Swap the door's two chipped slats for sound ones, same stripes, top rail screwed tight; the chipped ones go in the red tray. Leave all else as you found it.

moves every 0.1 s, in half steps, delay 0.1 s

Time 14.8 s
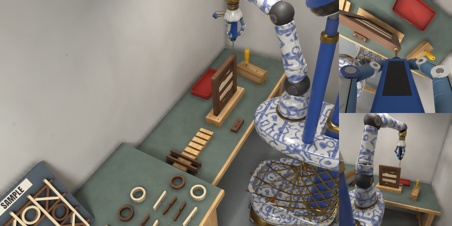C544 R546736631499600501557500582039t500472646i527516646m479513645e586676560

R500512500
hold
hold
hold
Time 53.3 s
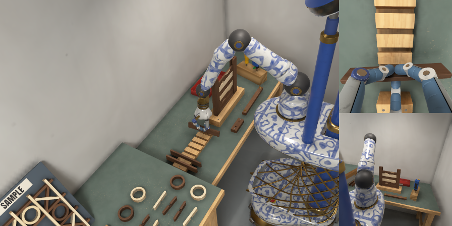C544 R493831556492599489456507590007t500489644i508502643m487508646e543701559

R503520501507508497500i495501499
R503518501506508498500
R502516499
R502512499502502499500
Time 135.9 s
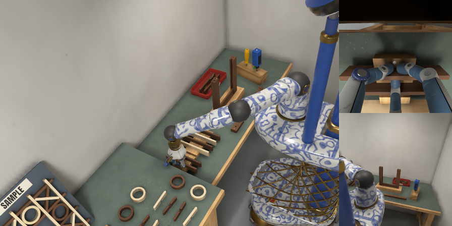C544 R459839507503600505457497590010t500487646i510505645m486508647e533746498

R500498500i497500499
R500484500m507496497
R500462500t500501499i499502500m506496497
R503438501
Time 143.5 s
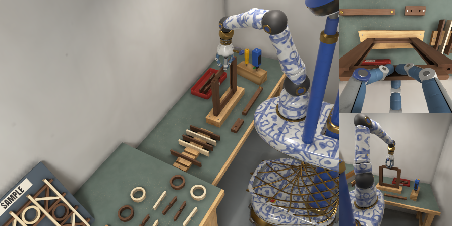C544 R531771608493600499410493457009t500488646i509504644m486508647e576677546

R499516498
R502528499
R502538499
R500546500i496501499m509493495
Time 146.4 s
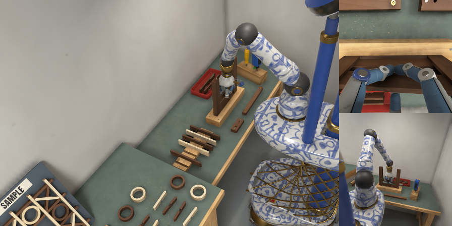C544 R531820607494600500410495457009t500489645i508502643m483509648e550694559

Rt500493500i506504501m496502499
Rt500491501i509506502m495503499
Rt500492501i509506502
Rt500494502i507505502m499501500
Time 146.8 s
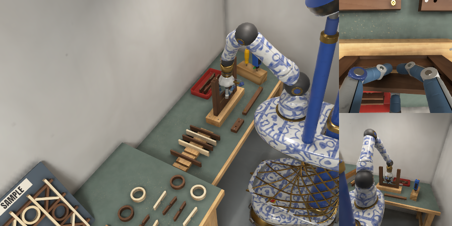C544 R531820607494600500410495457022t500482645i514507644m480511647e550694559

hold
R500496500i502502501
R500484500
R500470500i501501501
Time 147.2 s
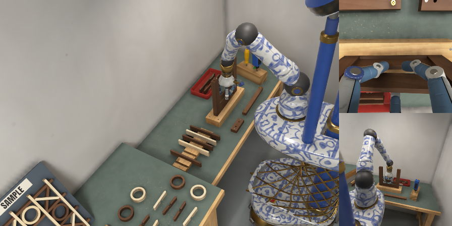C544 R531820607494600500410495457029t500477647i519510646m479512647e551693559

R500458500
R500452500e518480475
R501448502502500499500e521478472
R500448504504500500500e525478471
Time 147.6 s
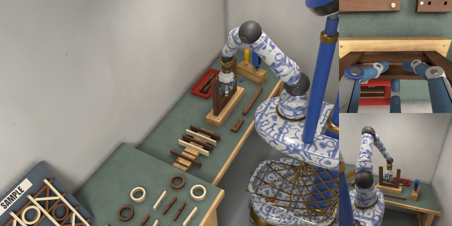C544 R531811607494600500410495457030t500477647i520511647m480512647e555689554

R500454504506500500500e524480475
R500466504504500500500e519484482
R499480503
hold
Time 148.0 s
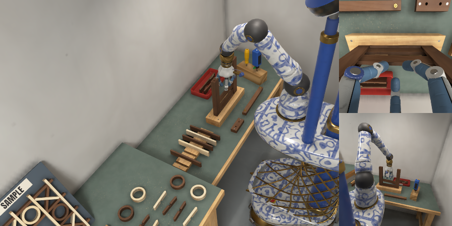C544 R531802608494600504410496457030t500477647i520511647m480512647e559686550

hold
hold
R489500489499500496500t500505500i495498500m504498500
R478504477497500493500
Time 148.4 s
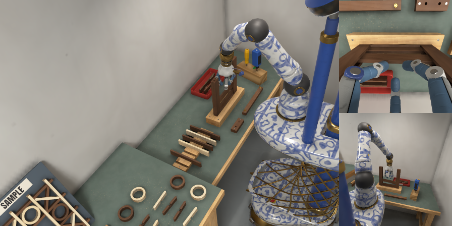C544 R530802607495600503410497457029t500478647i520511647m480511647e559686550

R471516471497500493500t500505500i495497500m504498500
R472526474495500493500t500505500i495497500m505498500
R482532483t500505500i495497500m504498500
R492530490497500499500t500505500i495497500m504497500
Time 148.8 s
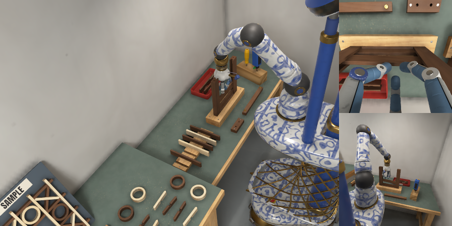C544 R525806602500600500410500457016t500485647i514508647m485509647e553690548

R499518498t500505500i495497500m504497500
R500506500t500505500i495497500m505497500
Rt500505500i495497500m505497500
Rt500505500i494497500m505497500
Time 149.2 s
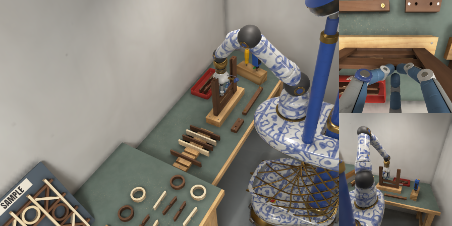C544 R525809602500600500410500457004t500491647i508505647m490506647e552691549

Rt500505500m505497500
Ri496498499m505497500
Rt500505498i493496496m506497497
Rt500505497
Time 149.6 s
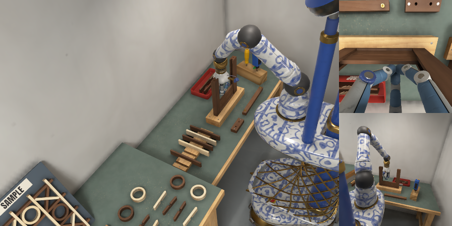C544 R525809602500600500410500457000t500493648i506504648m493504648e552691549

R500502500i494496497m505497497
R500506500t500506497i493495496m506496497
R500508500
R500510500
R500510500
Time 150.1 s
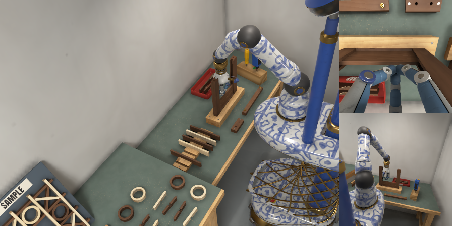C544 R524810602500600500410500457000t500493647i506504648m493504648e551691549

R500510500i493496496
R500510500t500505497
R500510500i494496496
R500510500
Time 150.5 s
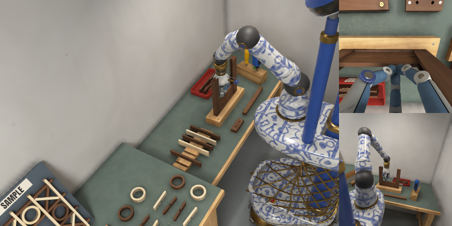C544 R524812602500600500410500457000t500493647i506504648m493504648e550692550

R500508500m506497496
R500508500
Ri494497496
Rm506497497
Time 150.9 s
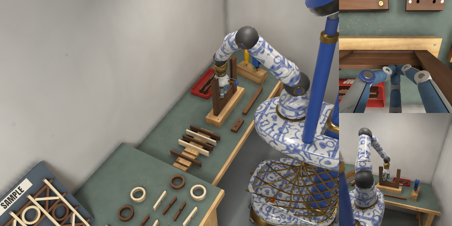C544 R524814602500600500410500457000t500493647i506504648m493504647e549693551

hold
hold
R501482504t500504498i495497497m505497497
R506464509501500502500t500500499i498499498m503499498e516484487
R518454517504500505500t500492499i506503499m496503499
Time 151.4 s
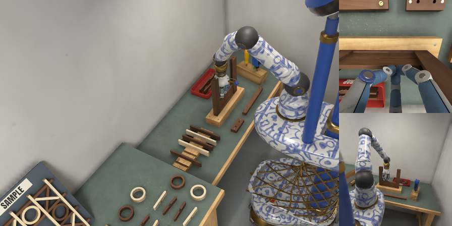C544 R525812602499600500410499457000t500493647i506505647m493504647e551692550

R528454526505500507500t500496499i503502499m499501499
R528460527505500507500t500492500i506504500m494503500
R522470523504500505500t500490500i509506500m491505500
R513484512t500488500i511506500m489506500
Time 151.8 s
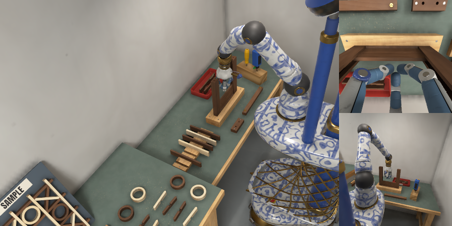C544 R530803608494600504410496457013t500485646i512508647m489507646e559686550

R506494504
hold
Rt500499500i502501500
R500498500i500499500
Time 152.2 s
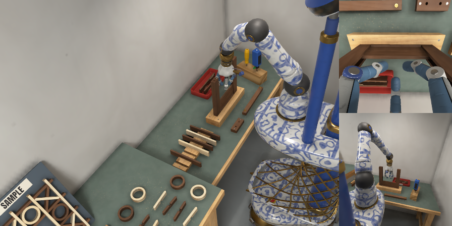C544 R531802608494600504410497457031t500476646i520512646m481511646e559686550

R500480500
R500458500t500501500
R500430500
R498410501
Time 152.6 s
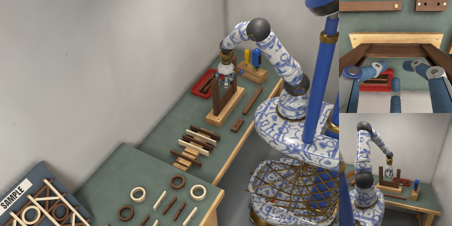C544 R531794608494600504410496457030t500477646i520511646m480512646e564682548

R498398501e556472478
R500396500500500500500e555474482
R500402500e551478488
R499416498
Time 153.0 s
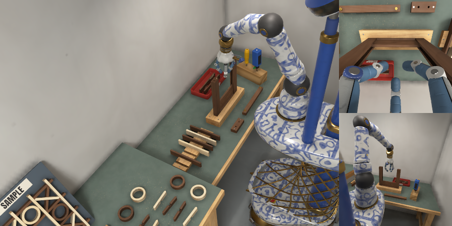C544 R531775608494600504410496457030t500477646i520511646m480512646e576677544

R492434490500506500500
R483452479500512500500
R473476466500520500500
R466492453500526500500
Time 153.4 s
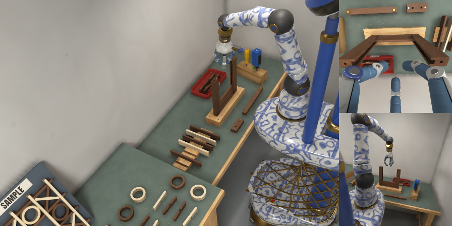C544 R528762605494600505408496462030t500477646i520511646m480512646e582675543

R460500443500532500500
R455500436498536501500
R452502435498538501500e481506469
R452502435498538501500
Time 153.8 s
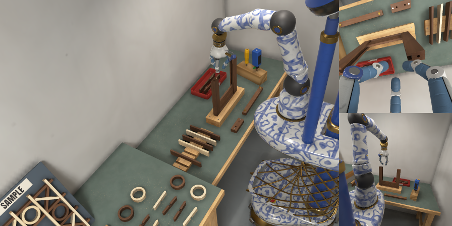C544 R520762593496600506401497485030t500477646i520511646m480512646e581675538

R452502435500538500500
R454502434500540500500
R452502435499540503500
R452502435499538503500
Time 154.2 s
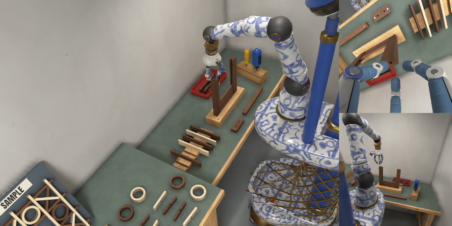C544 R510763579498600507401497514030t500477646i520511646m480512646e575678530

R452502435499538503500e469522454
R454508434498538501500
R454522434500538500500
R455538436500538500500
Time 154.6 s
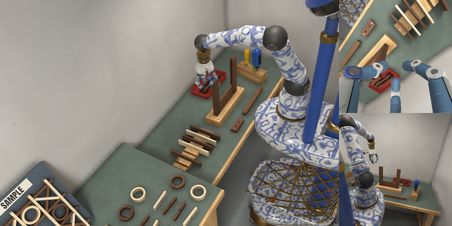C544 R500764566499600507409497541030t500477646i520511646m480512646e568683521

R457558442499534503500
R460576445499532503500
R465590450499530503500e450550457
R466594453498528501500
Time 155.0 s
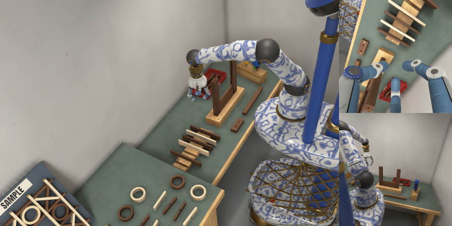C544 R491780552502600507423497564030t500477646i520511646m480512646e558692512

R469594454499528503500
R469594454501528502500
R469592454501526502500
R467594455499526503500e459566469
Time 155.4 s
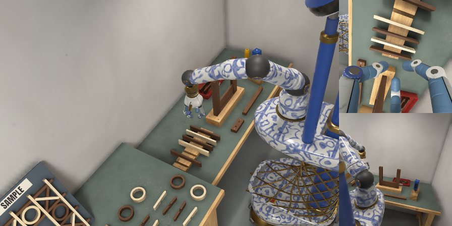C544 R485797543503600507436496577030t500477646i520511646m480512646e549704505

R469594454499526503500
R469594454499526503500
R475590465499522503500
R482584477499516503500
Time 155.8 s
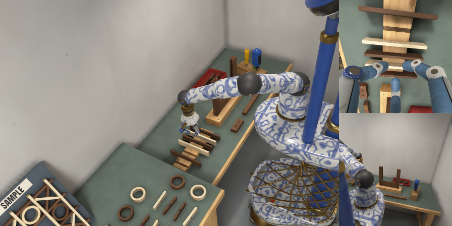C544 R478817534504600506452496587030t500477646i520511646m480512646e541719500

R491566489
R496546495498502501500
R499524498
R500508500
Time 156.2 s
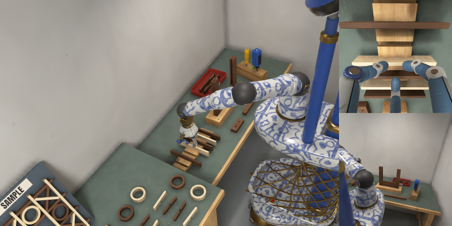C544 R476830531504600506457497590030t500477646i520511646m480512646e537726500

hold
hold
hold
R500518500t500499500e497518493
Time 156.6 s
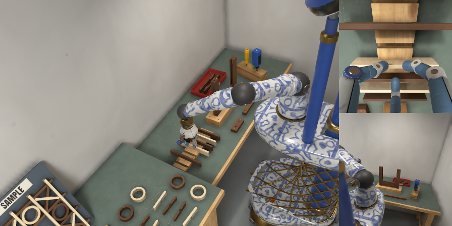C544 R476830531504600505456497590030t500477646i520511646m480512646e537725500

R499536498t500502499i496498498m504497498e494528491
R499542498t500501500i499499500m501499500e490528497
R500534500i498499500m502499500e492520501
R501520502t500503499i496498498m504498498e494512502
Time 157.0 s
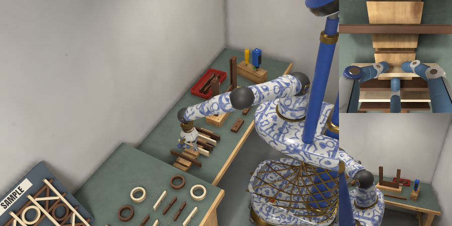C544 R476838531504600506457497590027t500478646i518510646m482510646e536731499

Rt500504499i495497498m505497498e498504501
Rt500499500i500500501m499500500
Rt500501500i498499500m502499500
Rt500501500i498499500m502499500
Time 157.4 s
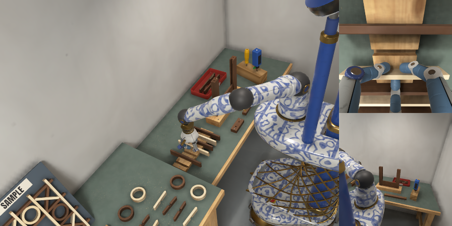C544 R476839531504600505456497590022t500479645i516509646m484509645e535731499

Rt500499501i500500501m499501502
Rt500504502i498499502m501500502
Rt500507501m501499501
Rt500504500i496498500m503498500
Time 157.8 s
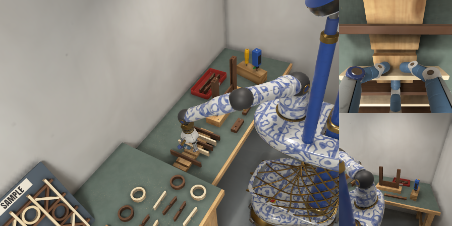C544 R476839531504600505456497590016t500485647i514508647m485509647e535731499

Rt500505500i496498500m504497500
Rt500502499i497498498m502499499
Rt500504498i495497497m505497497
hold
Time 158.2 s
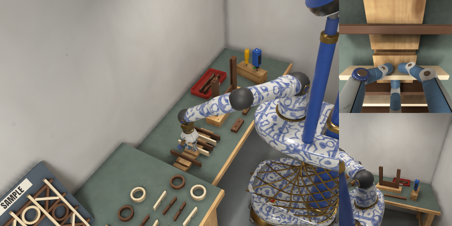C544 R476839531504600505456497590012t500486646i511506646m486508647e535731499

Rt500505498i495498498m507496497
Rt500504499
hold
hold
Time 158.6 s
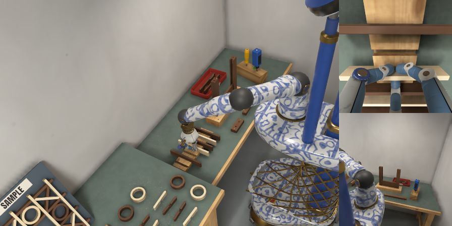C544 R476839531504600505456497590009t500488646i509504645m486509647e535731499

hold
R500480500t500502499m506496497
R500458500
R502434499i498500499
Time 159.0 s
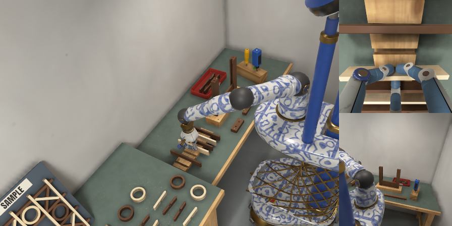C544 R476833531504600505456497590009t500489646i509504645m486509647e536729499

R504420505m505497498
R510404515500492500500
R519398527499484498500
R526396537497478499500i498501500e532430520
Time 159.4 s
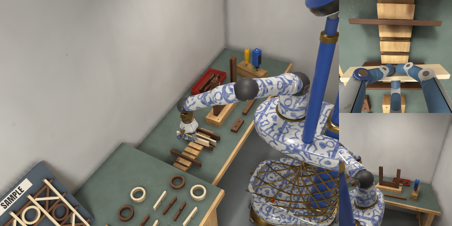C544 R478816534503600505451497587009t500489646i509503645m486509647e542716501

R529400544497476497500e534434525
R532400547497474497500e534434531
R532400547497472497500e538436534
R532398547497472497500
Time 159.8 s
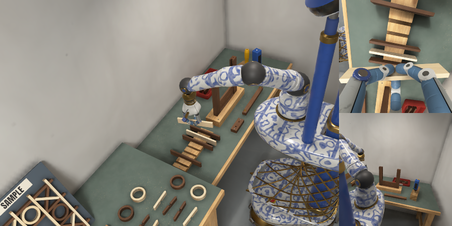C544 R485795543502600503436499577009t500489646i510504645m486509647e550701507

R532400547497474497500
R533400549497474497500
R533400549497472497500t500501500i497501499
R533404549497470497500e537460539
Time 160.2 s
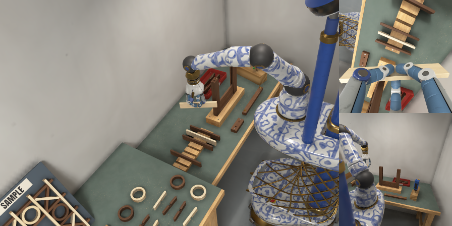C544 R492774553503600501422502563009t500489646i509504645m486509647e559690516

R535410555497468497500e535464540
R542430561497466497500e532470543
R546450566495462498500e529474544
R546474566495462498500
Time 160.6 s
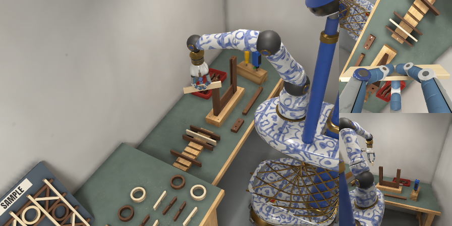C544 R500759565504600498409504542009t500489646i509504645m486509647e566683525

R547488567495462498500
R547496569495462498500
R547498569495460498500
R547500567495460498500
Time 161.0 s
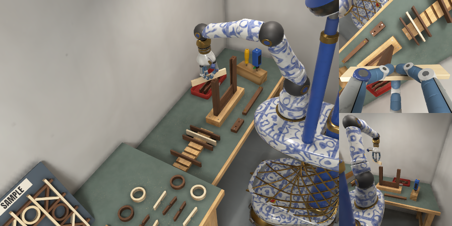C544 R511758581505600495401506511009t500489646i509504645m486509647e570680534

R548500565497460497500
R548498567495460498500
R548498567495462498500e493502526
R547498567495462498500
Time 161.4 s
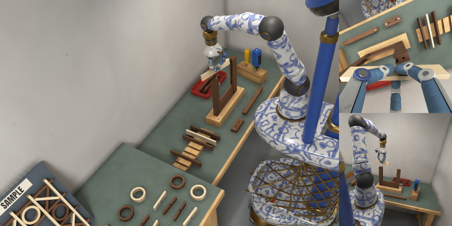C544 R520757593508599493401506486009t500489646i509504645m486509647e571679541

R546500566497460497500
R541500559497466497500
R535500549497472497500
R524506533497480499500i497502499m505495497
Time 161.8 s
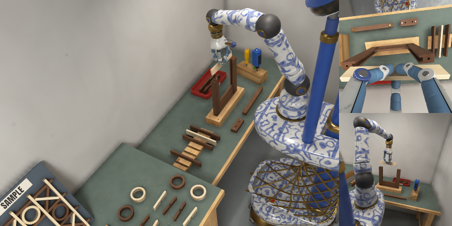C544 R529758606511599492408507462009t500489646i509504645m486509647e569680547

R515512520500488500500
R508510510500494500500
Ri498500499m506497497
R500500500
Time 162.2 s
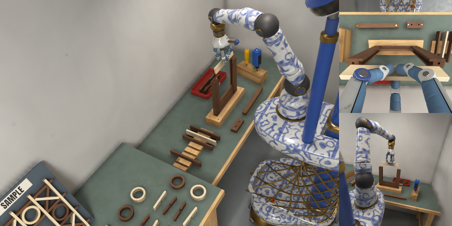C544 R531759608511599492410506456009t500488646i509504645m485508647e569680548

hold
R500502500
R500514500503500497500
R497526499506500493500
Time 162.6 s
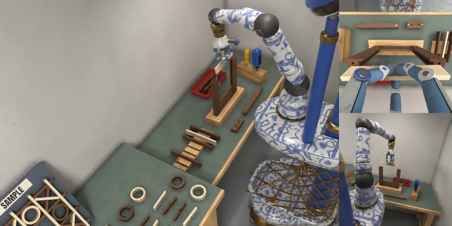C544 R531761608512599493410508456009t500488646i509504645m486509647e568680548

R497530497505502491500
R499526496505502491500
R499518498
R498512501
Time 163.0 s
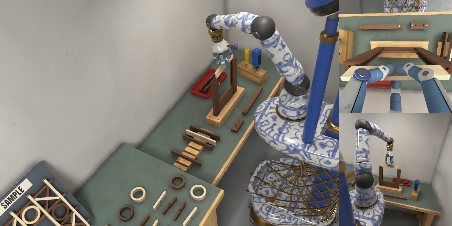C544 R530766608517598496411514457009t500488646i509503645m486509647e565682547

R495506504
R491502506
R492500501i498501500m505496498
R495500498
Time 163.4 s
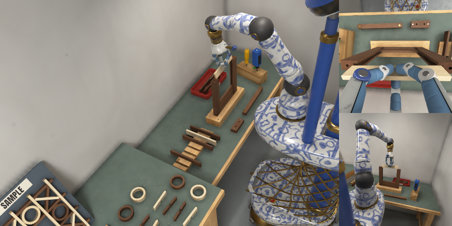C544 R529767609517598496411514457009t500488646i509503645m486509647e563683547

R500500494501502502500
R503500492501504504500
R506500493499504507500e509494494
R506502498495502509500e506496500
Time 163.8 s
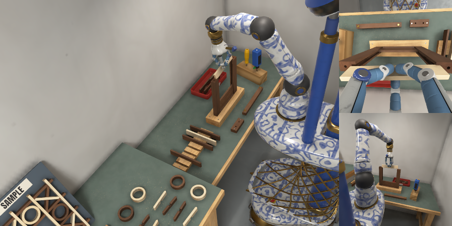C544 R530767607514599495409510459009t500488646i509503645m485508647e565682546

R503504501496500506500
R499502503497496503500
R498500501501494504500i497502499
R496500501502492506500
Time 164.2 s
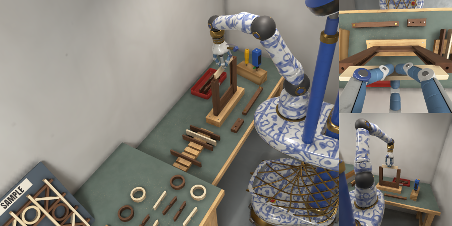C544 R529768608511599494410507457009t500488646i509503645m485508647e566681547

R500500500506496509500
R504502499507498512500i499501499
R507502495508502514500
R507502495509502516500
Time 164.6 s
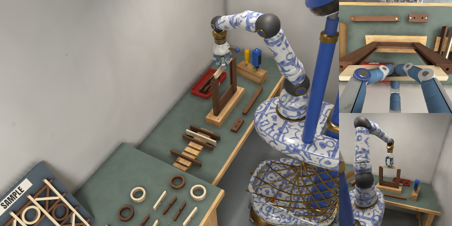C544 R530768608503600499410502456009t500488646i509504645m485508647e572678546

R505504496510502513500
R506506498506502510500
R501504497505502507500
hold
